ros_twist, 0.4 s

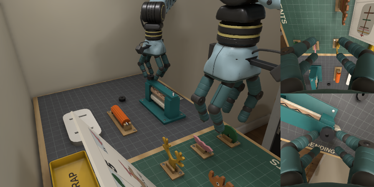R 389 -215 109, 0 0 -100, 68 -73 0, 31, tips 19 -23 131, 19 24 131, -19 23 131, -19 -23 131. L 344 213 194, -1 0 -100, 94 33 0, 40, tips 19 28 131, 19 -28 131, -19 -28 131, -19 28 131. Base. Camera 534 510 411, -11 -88 -46, -99 14 -3

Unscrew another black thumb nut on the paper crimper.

right_twist: {linear: {x: -0.005, y: 0.032, z: 0.002}, angular: {x: 0.00, y: 0.01, z: -1.73}}
right_gripper: {position: 0.023}
right_thumb: {thumb_x: 0.000, thumb_y: 0.010, thumb_z: 0.000}
right_index: {index_x: 0.000, index_y: -0.010, index_z: 0.000}
right_middle: {middle_x: 0.000, middle_y: -0.013, middle_z: 0.000}
right_ring: {ring_x: 0.000, ring_y: 0.011, ring_z: 0.000}
left_twist: {linear: {x: 0.000, y: 0.000, z: 0.000}, angular: {x: 0.00, y: 0.00, z: 0.00}}
left_gripper: {position: 0.040}
left_thumb: {thumb_x: 0.000, thumb_y: 0.000, thumb_z: 0.000}
left_index: {index_x: 0.000, index_y: 0.000, index_z: 0.000}
left_middle: {middle_x: 0.000, middle_y: 0.000, middle_z: 0.000}
left_ring: {ring_x: 0.000, ring_y: 0.000, ring_z: 0.000}
cmd_vel: {linear: {x: 0.000, y: 0.000}, angular: {z: 0.000}}
